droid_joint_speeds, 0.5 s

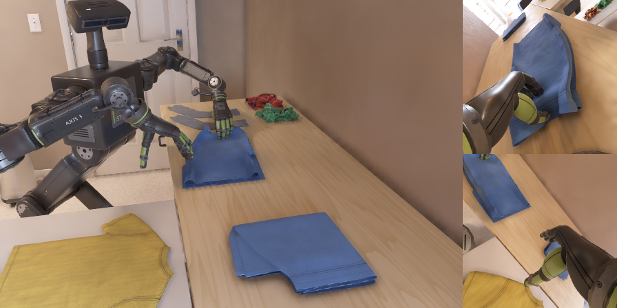R joints 88 80 -65 115 107 -75 -12, 400 -290 985, 1 0 -100, 65 76 0, 96, tips 15 -12 123, 21 106 124, 4 106 125, -13 107 122, -28 104 102. L joints 76 103 -95 119 119 -48 -61, 303 366 797, 1 -4 -100, -51 86 -4, 43, tips 15 -15 124, 21 -73 125, 4 -73 125, -13 -70 122, -28 -69 109. Torso joints 309. Base. Camera 877 -1128 1423, -30 86 -41, 95 32 -2

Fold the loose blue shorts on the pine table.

[0.00, 0.00, 0.00, 0.00, 0.00, 0.00, 0.00, 0.00, 0.000, 0.000, 0.000, 0.000, 0.000, 0.000, 0.000, 0.000, 0.000, 0.000, 0.000, 0.000, 0.000, 0.000, 0.000, 0.00, -0.02, -0.01, 0.00, 0.04, 0.04, -0.02, 0.74, -0.002, 0.001, 0.000, 0.000, 0.012, 0.000, 0.000, 0.012, -0.001, 0.000, 0.017, 0.000, 0.000, 0.016, 0.000, 0.000, 0.000, 0.000, 0.000]
